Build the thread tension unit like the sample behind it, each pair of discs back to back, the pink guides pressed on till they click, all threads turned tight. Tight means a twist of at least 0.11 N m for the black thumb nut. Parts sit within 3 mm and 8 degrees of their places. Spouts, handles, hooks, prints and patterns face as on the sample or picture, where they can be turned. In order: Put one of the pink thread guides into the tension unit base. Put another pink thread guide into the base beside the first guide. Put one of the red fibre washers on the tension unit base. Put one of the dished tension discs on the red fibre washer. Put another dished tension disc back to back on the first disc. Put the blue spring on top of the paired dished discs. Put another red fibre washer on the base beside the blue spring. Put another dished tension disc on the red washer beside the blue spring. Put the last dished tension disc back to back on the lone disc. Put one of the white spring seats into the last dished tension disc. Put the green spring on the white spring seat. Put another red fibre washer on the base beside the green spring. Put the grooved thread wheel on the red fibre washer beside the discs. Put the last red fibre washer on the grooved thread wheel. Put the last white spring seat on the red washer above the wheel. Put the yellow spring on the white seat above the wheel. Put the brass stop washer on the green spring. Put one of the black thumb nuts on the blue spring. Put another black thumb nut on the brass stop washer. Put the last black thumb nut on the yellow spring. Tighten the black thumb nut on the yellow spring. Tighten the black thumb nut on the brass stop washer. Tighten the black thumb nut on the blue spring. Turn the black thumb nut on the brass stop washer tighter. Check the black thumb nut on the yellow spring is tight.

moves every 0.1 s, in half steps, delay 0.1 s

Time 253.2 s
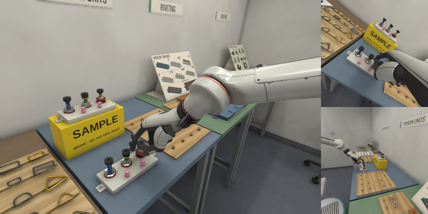C525 R499594354500600500425500566000t546611634i540657671m508557591r486554584l469554577e616504290

hold
R504500474
R505500453
R493498454
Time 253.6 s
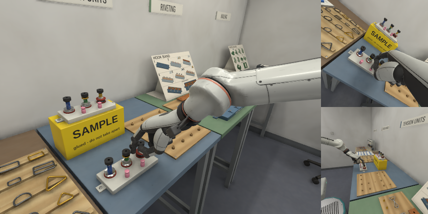C525 R499595350500600499425501566000t546611634i540656672m508557591r486554584l469554577e617505290

R477498466
R464500486
R458500508i502502500
R463500529i502505499
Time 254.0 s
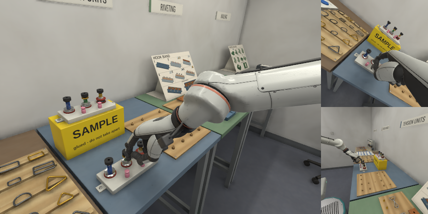C525 R493594345501600500425500566000t546611634i542649674m508557591r486554584l469554577e615504292

R475498542i500508498
R488488543i498508497
R499474534i497506498
R502456513i497502499
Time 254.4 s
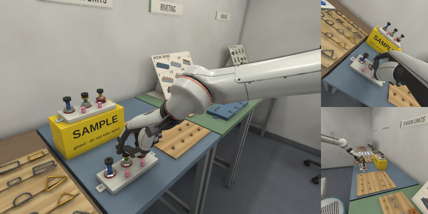C525 R489592352501600499425501566000t546611634i542659671m508557591r486554584l469554577e609504294

R499448489i499498501
R496472456i499497501
R494508435
R495538452
